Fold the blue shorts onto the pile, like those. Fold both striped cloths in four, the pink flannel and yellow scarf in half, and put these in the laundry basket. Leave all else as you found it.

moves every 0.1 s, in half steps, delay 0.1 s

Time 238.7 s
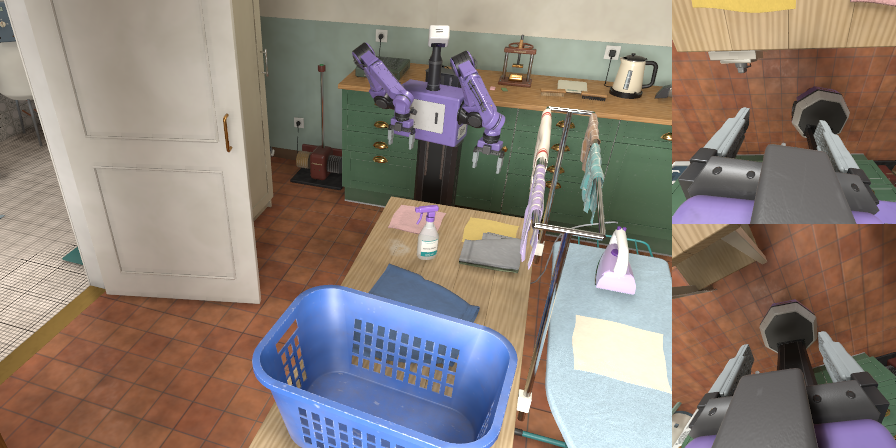C531 R574766856500600500415500553094e533678921 L660767796500600500415500553094e638674867

hold
R500496500 L500496500
R500486500e500486500 L500486500e500486500
R500472500e500472500 L500472500e500472500
R500458500e500458500 L500458500e500458500
R500448500e501452503 L500446500e501452503
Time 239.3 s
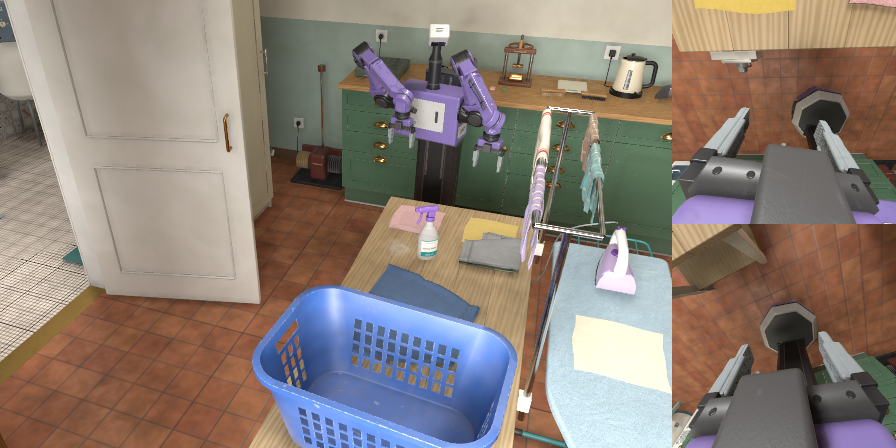C531 R574762856500600500415500553094e533674921 L660764796500600500415500553094e638670867

R500442500e500450504 L500442500e502450505
R500446500e501450503 L500446500e501452503
R499450502e500452500 L499452502e500452500
R500452500e500452500 L500452500e500452500
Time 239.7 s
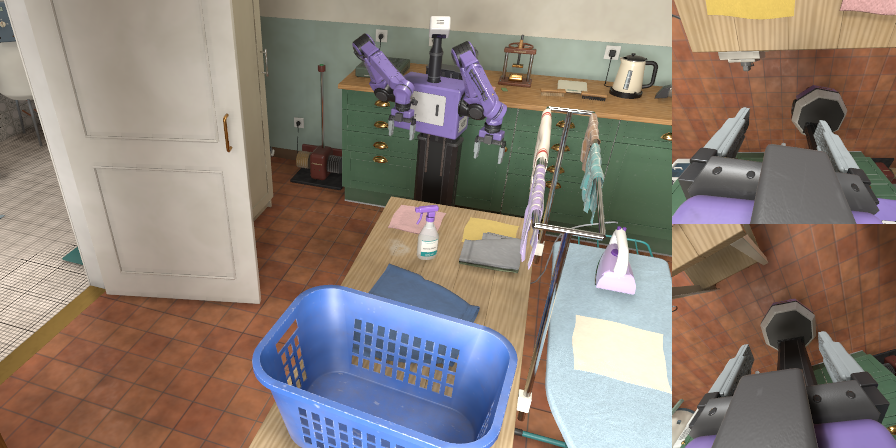C531 R574752856500600500415500553094e533664922 L660753796500600500415500553094e638660868

R500452500e500452500 L500452500e500452500
R500454500e500452500 L500452500e500452500
R500454500e500452500 L500454500e500452500
R500452500e500452500 L500452500e500452500
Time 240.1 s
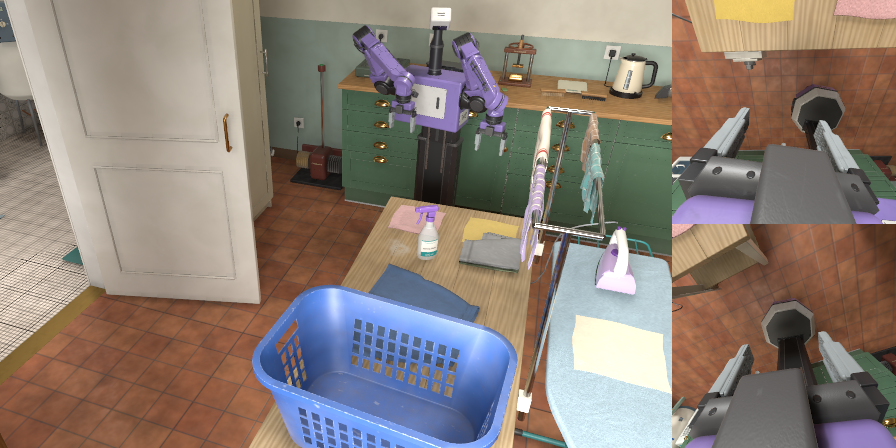C531 R574743856500600500415500553094e533655922 L660744796500600500415500553094e638651868

R500452500e500452500 L500452500e500452500
R500454500e498452499 L500454500e500452500
R500454500e500452500 L500454500e500452500
R499456502e499454497 L501456503e499454497
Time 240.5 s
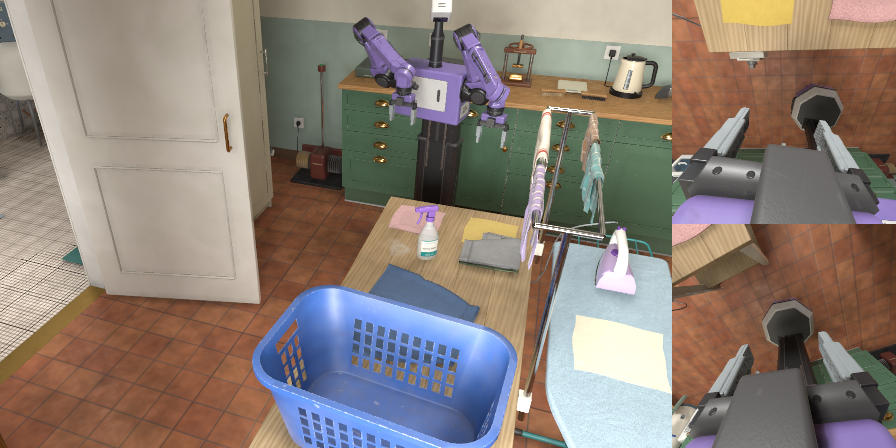C531 R574734856500600500415500553094e533646921 L660735796500600500415500553094e638642868

R500464500e498454495 L500464500e498454495
R500480500e498470495 L500480500e498470495
hold
L500500500
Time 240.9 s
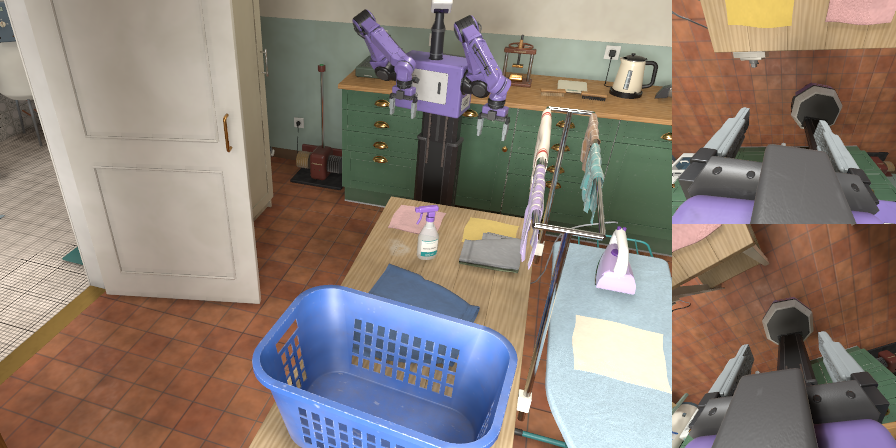C531 R574729856500600500415500553094e533640921 L660730796500600500415500553094e638636867

R500498500
hold
hold
hold
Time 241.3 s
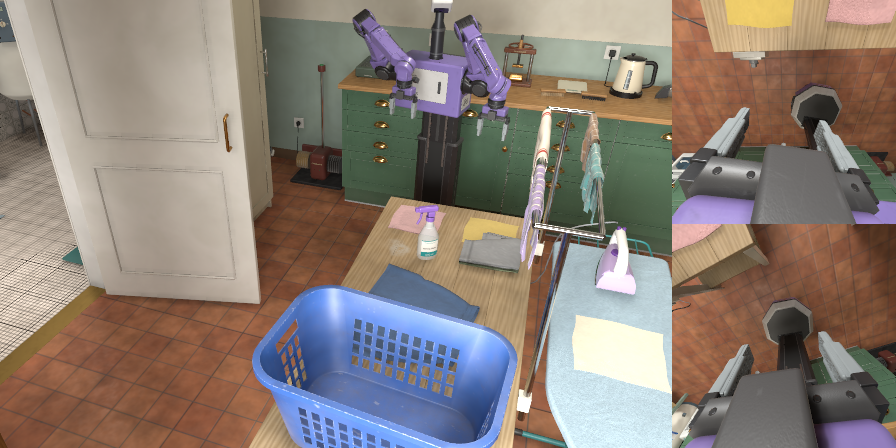C531 R574729856500600500415500553094e533641921 L660730796500600500415500553094e638636867

Le511494501
Le528488502
Le539484502
hold
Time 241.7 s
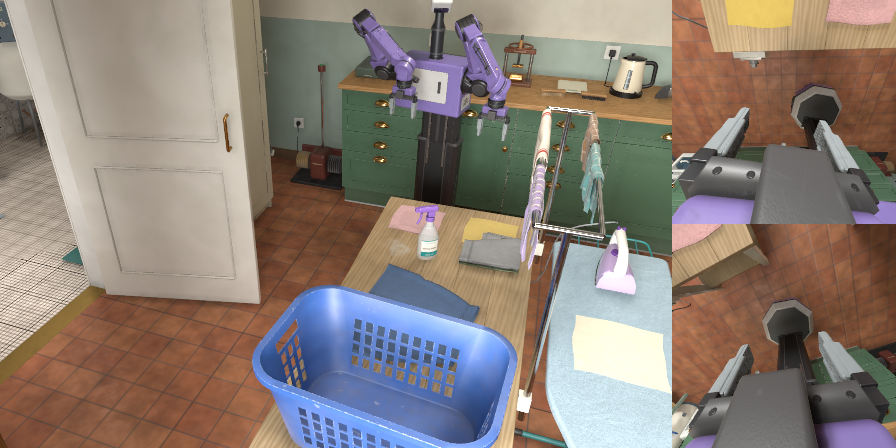C531 R574729856500600500415500553094e533641921 L660730796500600500415500553094e642635867

hold
hold
hold
B500500499
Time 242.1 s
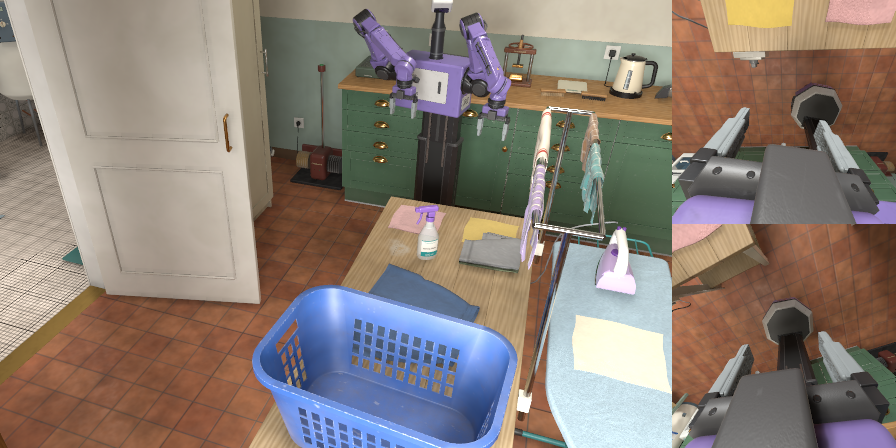C531 R574729856500600500415500553094e533641921 L660730796500600500415500553094e643634867

B501500494
B502500485
B503500474
L496500500 B504500465
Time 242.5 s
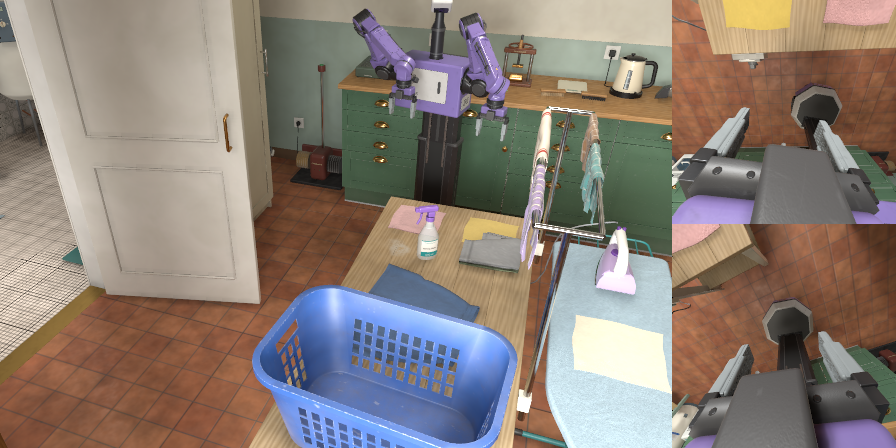C531 R572728857500600500416500555094e532641924 L657730794500600500417500555094e640634866

B505500456
R497500503 L496498500 B506500449
B507500441
B508500435
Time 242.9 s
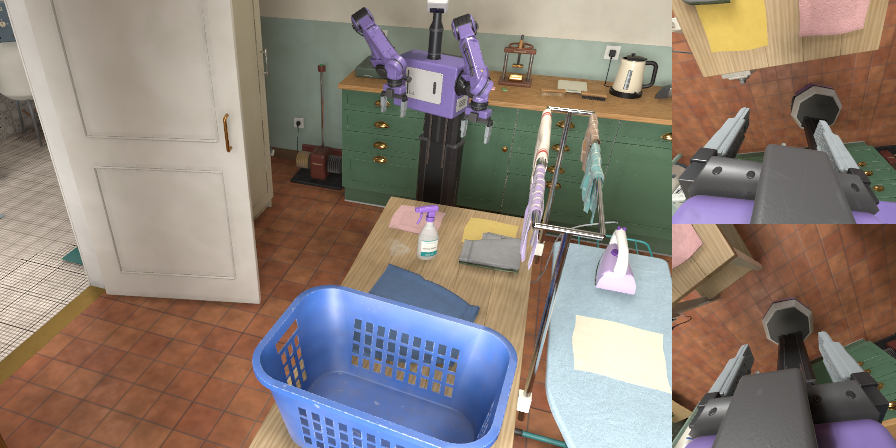C531 R561729863500600500425500566094e530641936 L636730789500600500425500566094e629634862

B508499430
L497500501 B509499425
B510499422
B510499420
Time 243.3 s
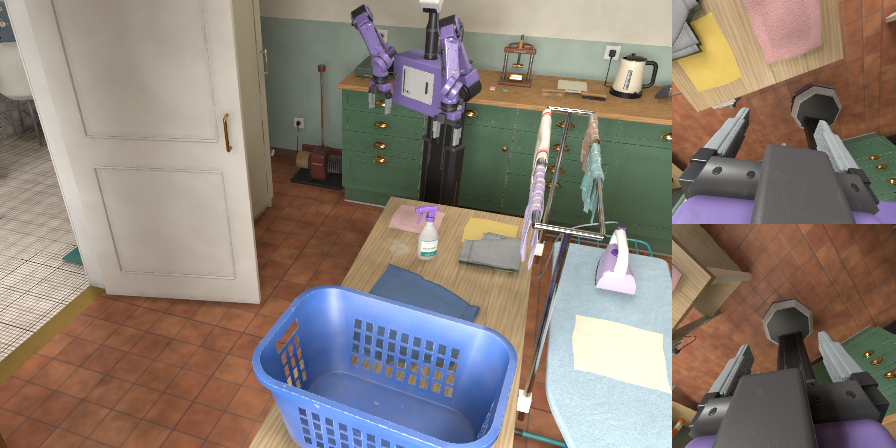C531 R546728875500600500441500581094e532641954 L602730787500600500441500581094e611634860

B509499419
B509499419
B510499421
B510499424
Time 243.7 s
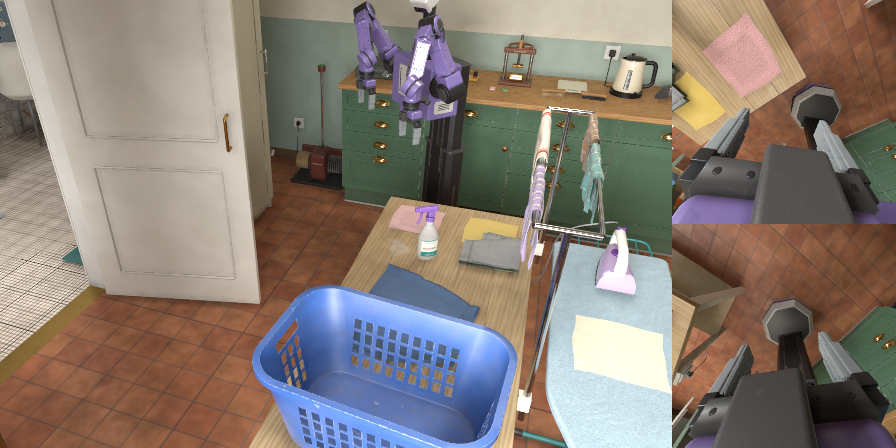C531 R532729893500600500462500593094e537641972 L566730794500600500462500593094e592634862

B509499427
B508499431
B507499437
B507499444
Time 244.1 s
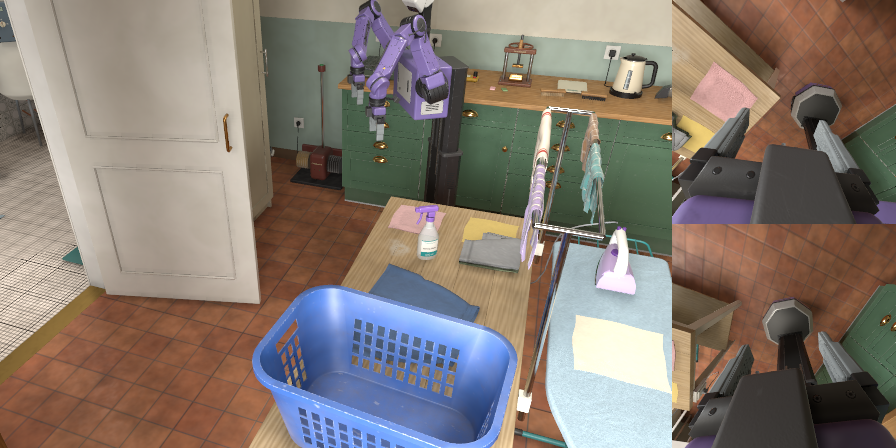C531 R523729911500600500483500599094e546641987 L535730807500600500483500599094e576634867

B506499452
L501500498 B505500460
B503500469
L503500497 B502500478
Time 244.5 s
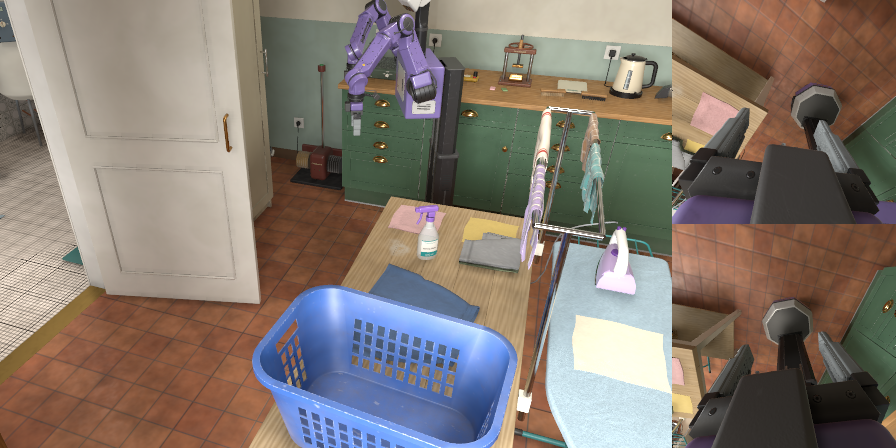C531 R520729923500600500497500600094e552641994 L517730818500600500497500600094e567634872

B501500487
R502498496 B503500495
L501500498 B513500500
B527500501
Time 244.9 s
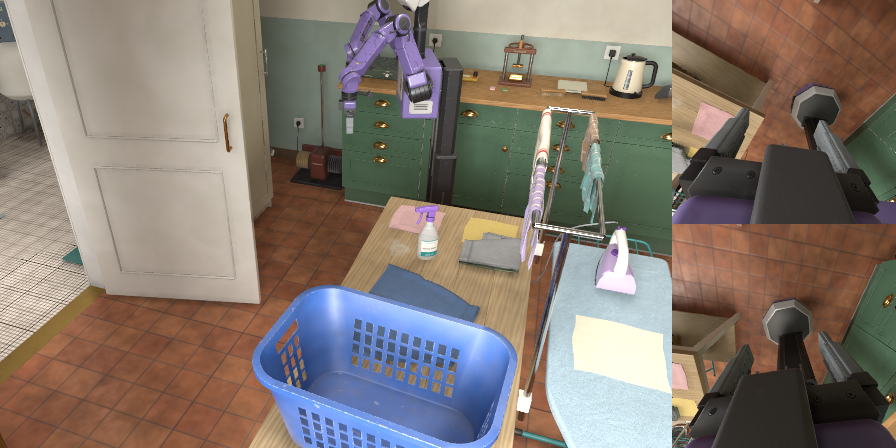C531 R520728926500600500500500600094e552640995 L514730821500600500500500600094e564634873

B541500501
B551500502
B556500502
B554500502
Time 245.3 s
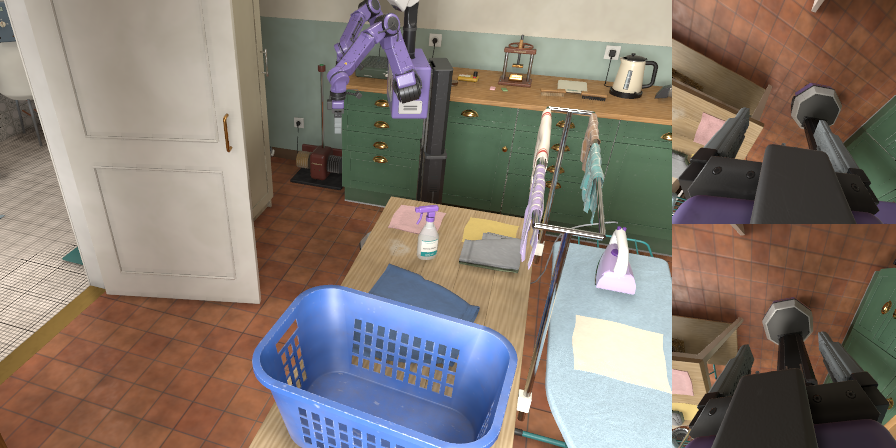C531 R501728926500600500500500600094e531640995 L494730821500600500500500600094e544634873

B546500501
B534500501
B519500500
B507500502
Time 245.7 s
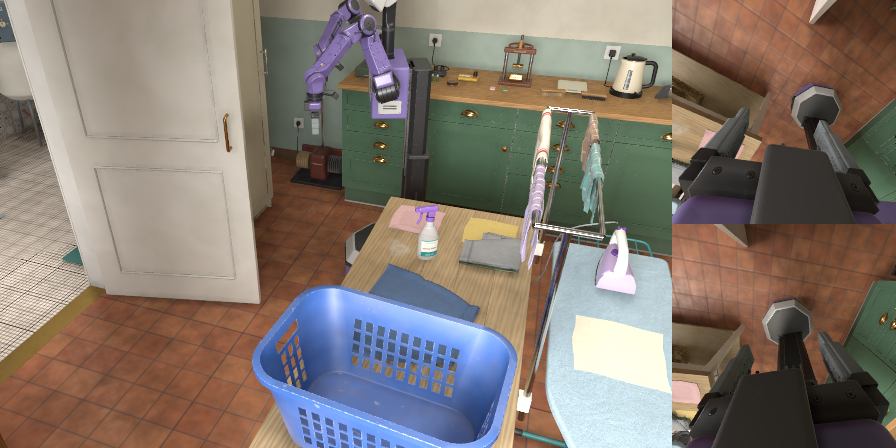C531 R481729925501600500500500600094e515641995 L476730821501600500500500600094e528634873

B503500507
B506500515
L501500498 B510500523
B514500532
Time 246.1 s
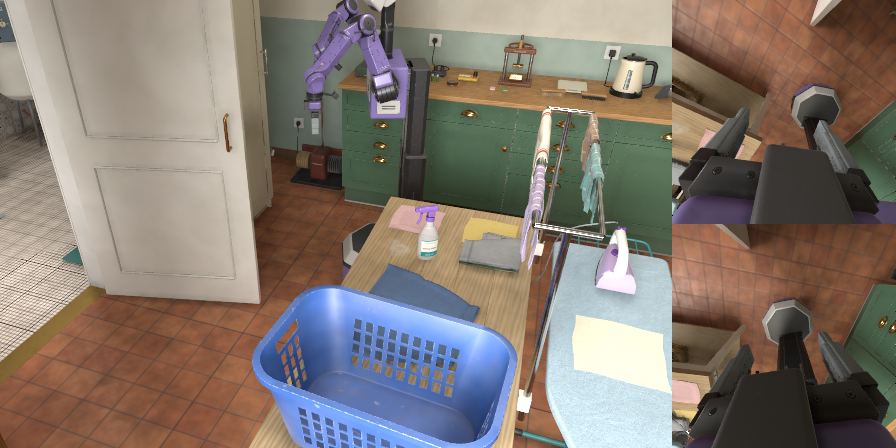C531 R481728923500600500497500600094e510640993 L479729818500600500497500600094e528634871

B518501541
L499500497 B521501549
R502500496 L503500497 B523501555
B526501560
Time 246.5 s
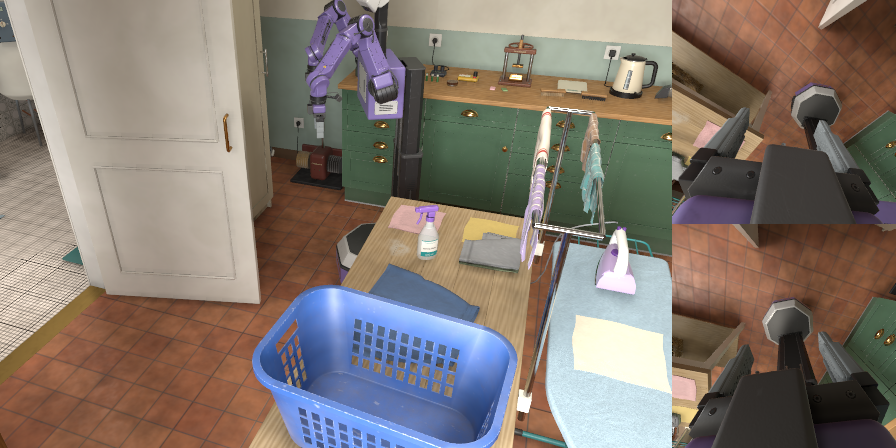C531 R473728911500600500484500599094e492641983 L484730806500600500484500599094e527634865

B528502567
B531502572
L499502497 B533502575
B534503578
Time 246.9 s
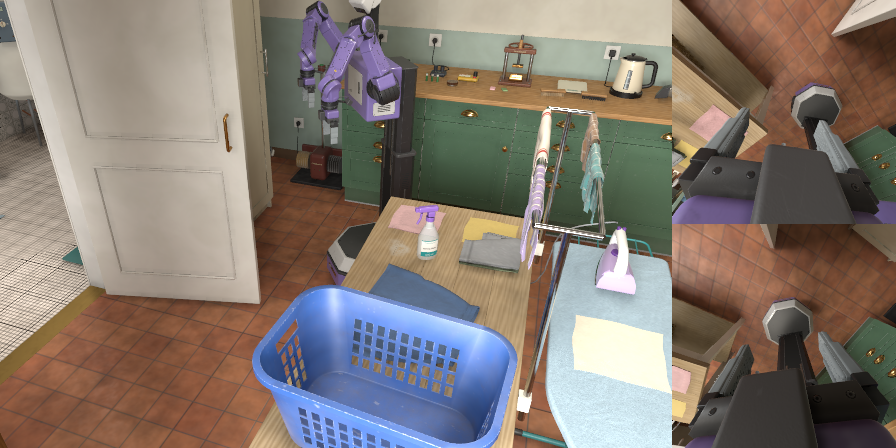C531 R465728889500600500465500593094e468641963 L497730790500600500465500594094e527634855

L503500499 B534503582
B535503582
B536503582
B536503583
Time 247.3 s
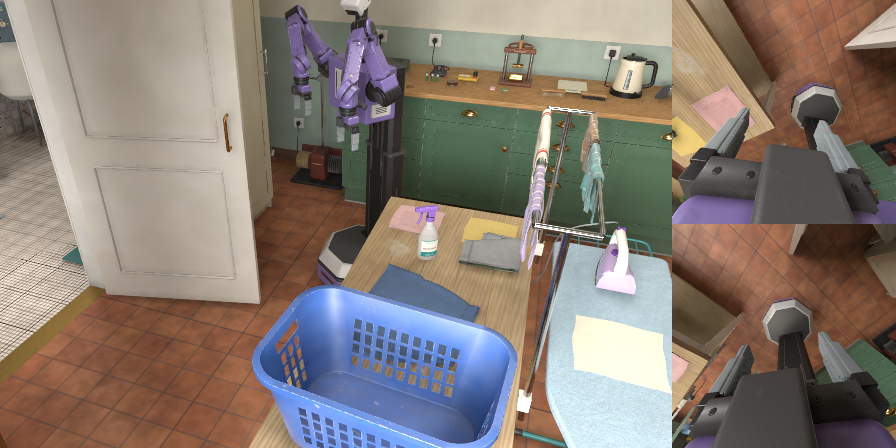C531 R461728862500600500443500582094e446641935 L517730774500600500443500582094e530634845

B535503581
B534503579
B533503575
B532503571
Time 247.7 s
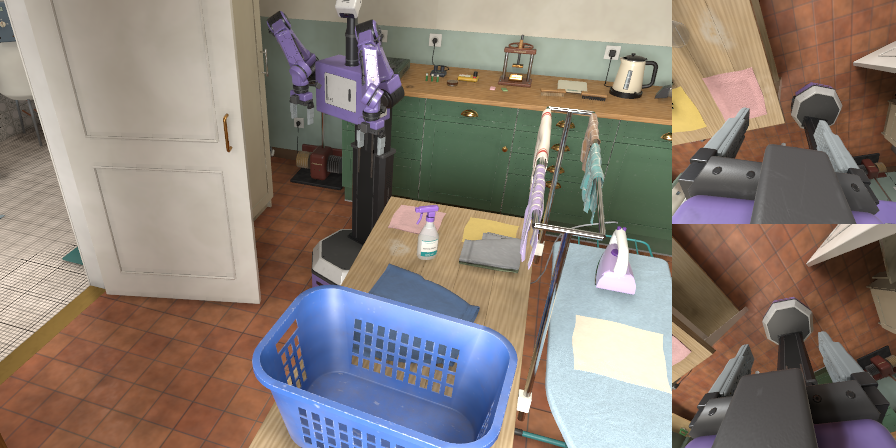C531 R464729835500600500424500565094e432641902 L539730763500600500424500565094e535634835

B530503567
B527502562
B524502555
B522502549
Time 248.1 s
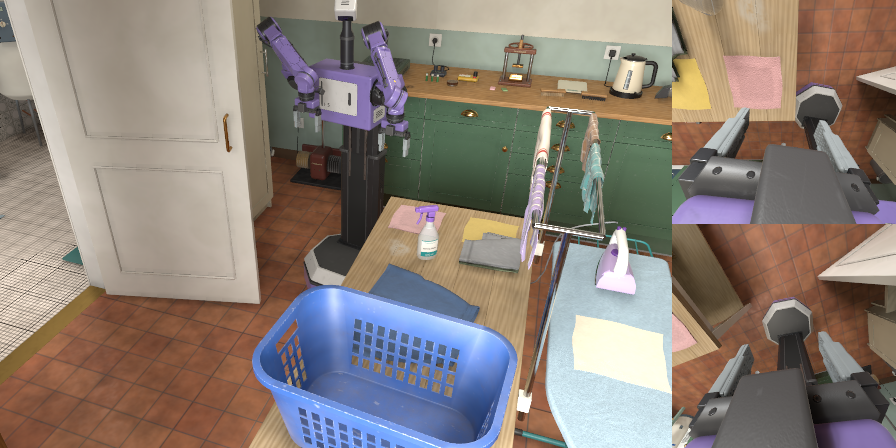C531 R470729816500600500414500551094e427641880 L558730758500600500414500551094e539634830

L499498502 B519502543
B515501535
B512501528
R498498504 B509501521
